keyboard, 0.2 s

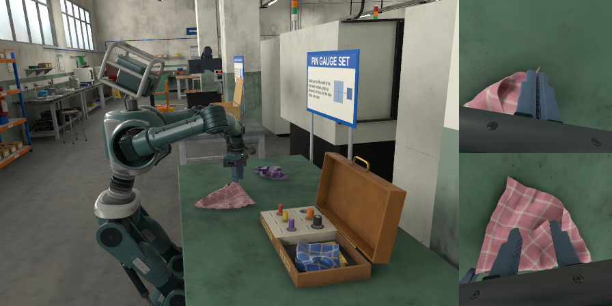R 16 504 1463, 0 100 0, -50 0 -87, 36. L 2 585 1677, 0 100 1, 100 0 3, 2. Base. Camera 634, -1 26 97, 100 5 0

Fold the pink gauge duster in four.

R> d2 f4 w4 e1 L> d1 r1 w6 q1 x2
